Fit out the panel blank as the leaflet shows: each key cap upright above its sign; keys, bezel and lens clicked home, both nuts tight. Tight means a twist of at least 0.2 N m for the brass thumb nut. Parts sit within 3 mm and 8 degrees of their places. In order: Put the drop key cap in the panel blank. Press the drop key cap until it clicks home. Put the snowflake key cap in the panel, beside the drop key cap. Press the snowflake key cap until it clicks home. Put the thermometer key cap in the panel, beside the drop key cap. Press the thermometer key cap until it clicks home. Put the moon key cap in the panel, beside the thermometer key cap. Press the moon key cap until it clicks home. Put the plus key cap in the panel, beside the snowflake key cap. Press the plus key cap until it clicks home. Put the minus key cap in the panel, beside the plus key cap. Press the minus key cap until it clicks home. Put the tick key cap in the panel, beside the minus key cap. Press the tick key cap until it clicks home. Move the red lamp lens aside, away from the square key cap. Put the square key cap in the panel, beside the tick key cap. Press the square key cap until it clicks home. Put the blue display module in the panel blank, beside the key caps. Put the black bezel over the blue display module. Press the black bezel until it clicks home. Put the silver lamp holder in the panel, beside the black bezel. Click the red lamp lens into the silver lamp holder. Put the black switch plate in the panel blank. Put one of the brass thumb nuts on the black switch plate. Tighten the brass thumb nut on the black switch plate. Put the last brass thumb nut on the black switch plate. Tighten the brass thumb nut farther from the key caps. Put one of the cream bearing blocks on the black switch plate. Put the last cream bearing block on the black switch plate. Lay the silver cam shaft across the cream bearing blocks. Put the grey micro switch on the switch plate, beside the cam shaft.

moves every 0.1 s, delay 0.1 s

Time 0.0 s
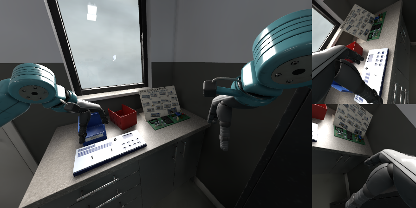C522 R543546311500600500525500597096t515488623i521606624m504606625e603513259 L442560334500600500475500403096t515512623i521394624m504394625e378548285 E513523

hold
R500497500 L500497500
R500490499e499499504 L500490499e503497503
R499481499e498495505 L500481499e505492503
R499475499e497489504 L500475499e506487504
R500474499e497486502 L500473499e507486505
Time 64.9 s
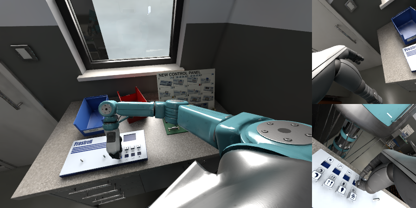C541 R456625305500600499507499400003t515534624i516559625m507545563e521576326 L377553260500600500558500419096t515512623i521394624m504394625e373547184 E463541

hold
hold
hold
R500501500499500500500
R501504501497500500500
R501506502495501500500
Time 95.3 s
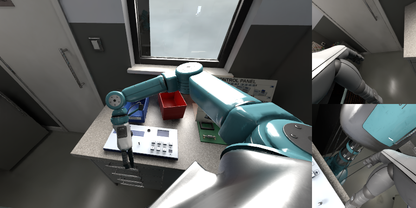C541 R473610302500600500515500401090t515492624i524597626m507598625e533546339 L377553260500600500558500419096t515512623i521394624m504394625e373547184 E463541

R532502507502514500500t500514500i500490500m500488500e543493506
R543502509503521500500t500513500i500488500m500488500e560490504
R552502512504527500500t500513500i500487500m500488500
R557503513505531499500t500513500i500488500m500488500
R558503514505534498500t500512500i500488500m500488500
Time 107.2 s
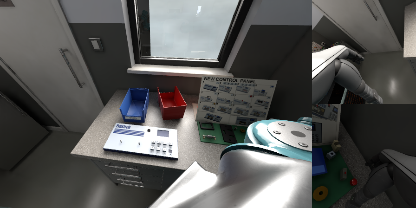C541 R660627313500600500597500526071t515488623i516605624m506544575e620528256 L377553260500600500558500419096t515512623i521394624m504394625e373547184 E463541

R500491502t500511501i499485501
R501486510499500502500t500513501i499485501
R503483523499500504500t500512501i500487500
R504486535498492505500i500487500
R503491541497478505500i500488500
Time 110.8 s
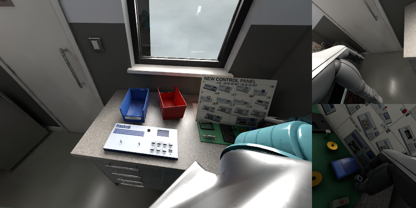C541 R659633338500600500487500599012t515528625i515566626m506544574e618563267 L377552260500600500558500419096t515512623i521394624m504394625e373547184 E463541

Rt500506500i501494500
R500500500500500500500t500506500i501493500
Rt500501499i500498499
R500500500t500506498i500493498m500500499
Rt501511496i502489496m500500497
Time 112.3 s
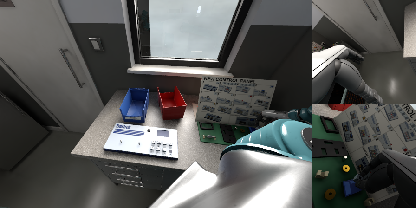C541 R640618335501600500458501591002t515534624i516559625m506544567e620553254 L377553260500600500558500419096t515512623i521394624m504394625e373547184 E463541

R440500487500465501500e499501495
R441501487500464501500
R442501488500463501500m500501498
R443500488499462501500
R444500488499462501500
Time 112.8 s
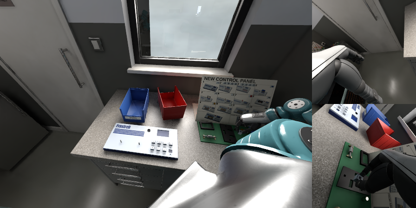C541 R606618328501600501410501543002t515534624i516559625m506545563e620552254 L377552260500600500558500419096t515512623i521394624m504394625e373547184 E463541

R444500488499462501500
R443501488500462501500
R444501489500462501500
R444500489499462501500
R443500488499463501500e494499549
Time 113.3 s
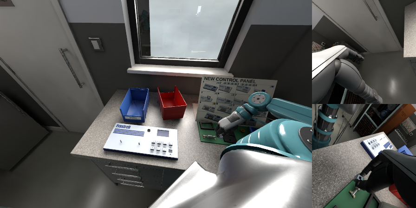C541 R576618322501600501403501474003t515534624i516559625m506545562e620550270 L377552260500600500558500419096t515512623i521394624m504394625e373547184 E463541

R443500488500463501500e490498553
R443499488500464501500e482495562
R442499488500465500500e473486571
R441500487500467500500e461481575
R440502486499469501500e449483574
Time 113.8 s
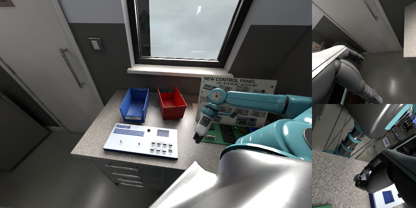C541 R545618316501600501440501420003t515534624i516559625m506545562e609545305 L377552260500600500558500419096t515512623i521394624m504394625e373547184 E463541

R442505487499472501500e439488566
R446510489500476501500e435495555
R457516490500481501500e443503539
R472520494500487501500
R487514498500494501500
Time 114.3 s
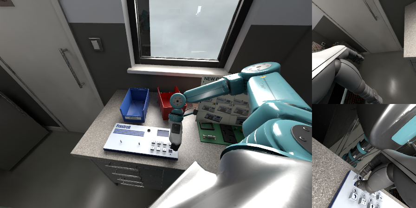C541 R519623310501600500481500402003t515534624i516559625m506545562e580543332 L377553260500600500558500419096t515512623i521394624m504394625e373547184 E463541

hold
hold
hold
Rt502514496
hold
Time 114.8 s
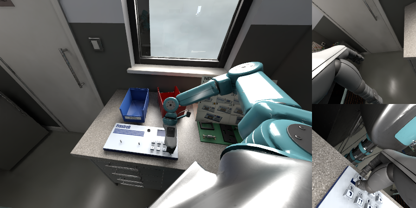C541 R517625310500600500484500401003t515534624i516559625m506545562e579544332 L377552260500600500558500419096t515512623i521394624m504394625e373547184 E463541

hold
R500500501
hold
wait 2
R500501500
R500503501499499500500
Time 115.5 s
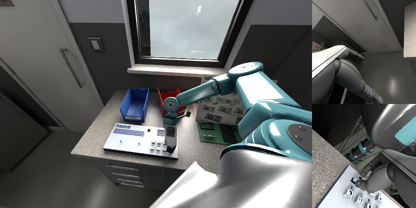C541 R517625311500600500484500401003t516534625i516559625m506545562e579544332 L377552260500600500558500419096t515512623i521394624m504394625e373547184 E463541

R501505501498499500500
R501506501
R500506500
R500505500
R500503500
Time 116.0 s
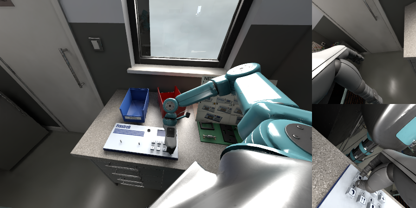C541 R517628311500600498485498401003t516534625i516559625m506545562e577545333 L377552260500600500558500419096t515512623i521394624m504394625e373547184 E463541

hold
hold
R500502500t502510497i501491497
Rt500503499i500497499
Rt500499500i500501500
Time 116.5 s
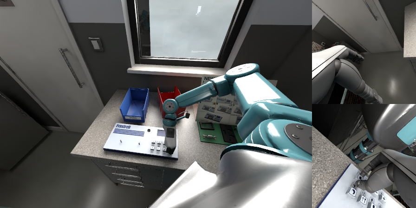C541 R517629311500600498485498401003t516534625i516559625m506545562e577546333 L377552260500600500558500419096t515512623i521394624m504394625e373547184 E463541

R500499500t500498500i500501500
Rt500498500i500501500
R500498501t500498500i500502500
R500494501t500495500i500505500m500500502
R500490499m500499505
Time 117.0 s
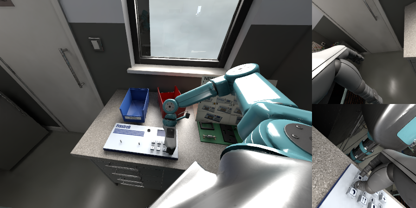C541 R517628311500600498485498401007t515531625i516562626m506545562e578545333 L377552260500600500558500419096t515512623i521394624m504394625e373547184 E463541

R500490494t500497500i499503500m500497506
R499493489501500500500m500500505
R498497487m500500503
R499501487501500500500m500500502
R500505492m500500502
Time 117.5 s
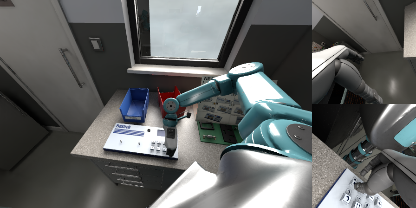C541 R516625307500600499485499401012t515528625i515566626m507544569e579544332 L377552260500600500558500419096t515512623i521394624m504394625e373547184 E463541

R500507497m500500502
R500507500m500500502
R500507500m500500502
Rm500500502
R501506500t499499500m500500502
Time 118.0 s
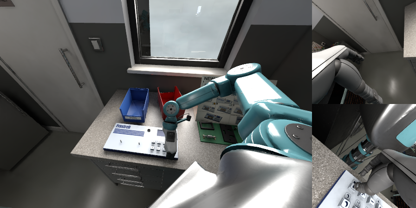C541 R516626305500600501485501401011t516528624i515566626m507543572e578545333 L377552260500600500558500419096t515512623i521394624m504394625e373547184 E463541

Rt498499500m500500502
hold
R501506500
R501502500499501500500t498493501i500506500
R501496500t498486500i500511500
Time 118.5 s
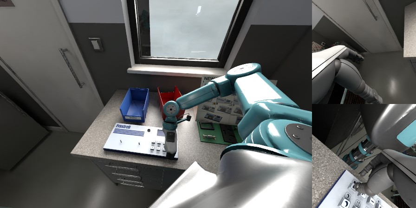C541 R516626305500600501484501401012t515528624i515567626m507543574e578545333 L377552260500600500558500419096t515512623i521394624m504394625e373547184 E463541

R506489502499506500500t498481500i500513500
R516483506500514500500t500488500
R528484510502523500500t501497500
R537489515504530499500
R542494519505535497500
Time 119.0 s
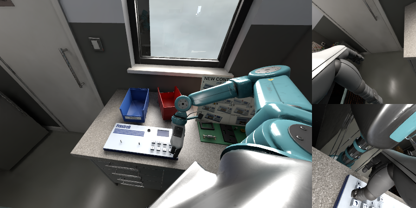C541 R527620309501600503455504411034t514513624i515579626m507543574e598543319 L377552260500600500558500419096t515512623i521394624m504394625e373547184 E463541

R543497521505538496500
R541499521504540496500e540506439
R540500521503541495500e531506443
R538500520503541494500e522504450
R537500520502541494500e516501456
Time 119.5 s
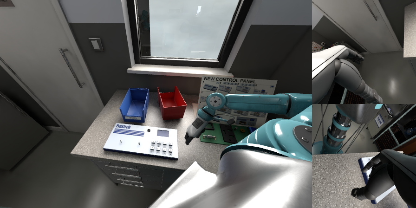C541 R549619320513599505407514465033t515514624i515580626m507543574e617546288 L377552260500600500558500419096t515512623i521394624m504394625e373547184 E463541

R536500519501542494500e511501462
R535500519501542495500e508499466
R535501517500542496500e506499469
R535501516499543496500e504499474
R534500515499543497500e503499476
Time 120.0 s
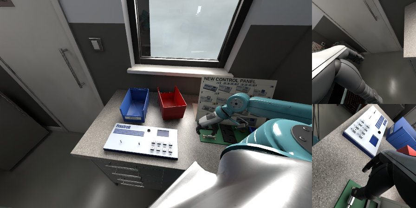C541 R569619328520597490411523540033t515514624i515580626m507543574e621546271 L377553260500600500558500419096t515512623i521394624m504394625e373547184 E463541

R534500514500543498500e501499480
R534500512500543499500e501501479
R534500511500543499500e500503483
R534500509500543500500e499506484
R534500508501543500500e499509483
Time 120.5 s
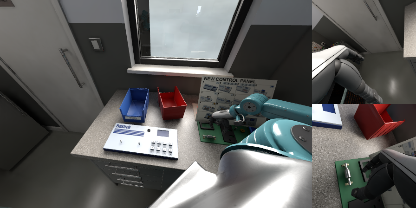C541 R587619334508597477466525591033t515514624i515580626m507543574e621547260 L377552260500600500558500419096t515512623i521394624m504394625e373547184 E463541

R535500506502543500500e499510483
R535500504502543500500e499508487
R535500502503543499500e499501493
R534499502504543498500e500499495
R535500501504544498500e501494499
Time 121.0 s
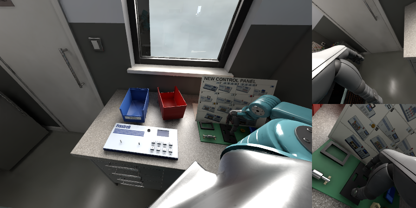C541 R605619336492598482542520589033t515514624i515580626m507543574e620549254 L377552260500600500558500419096t515512623i521394624m504394625e373547184 E463541

R535500500504544497500
R536500499504543495500
R536500498504542495500
R538500498503542494500e499513512
R539500499502543493500
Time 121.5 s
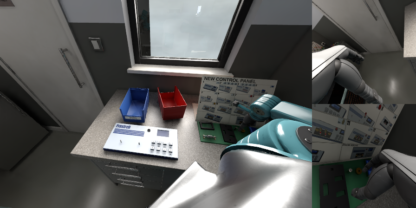C541 R624619335490599497594510533033t515514624i515580626m507543574e620552258 L377552260500600500558500419096t515512623i521394624m504394625e373547184 E463541

R540502500501541493500
R541504502500538494500
R536507503499532495500
R528512503499525497500
R518512503499516498500
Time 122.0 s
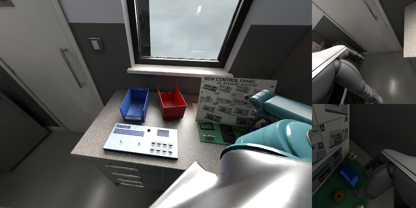C541 R643621335499600500597501474033t515514624i515580626m507543574e620555269 L377553260500600500558500419096t515512623i521394624m504394625e373547184 E463541

R508506502500507499500
hold
hold
hold
hold
R501505503
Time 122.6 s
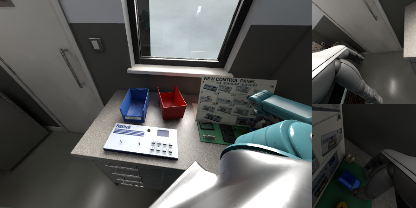C541 R646624336500600500593500464033t515514624i515580626m507543574e619556274 L377553260500600500558500419096t515512623i521394624m504394625e373547184 E463541

R502510505
R502514505e497507508
R501515503
R501515502
R500513501
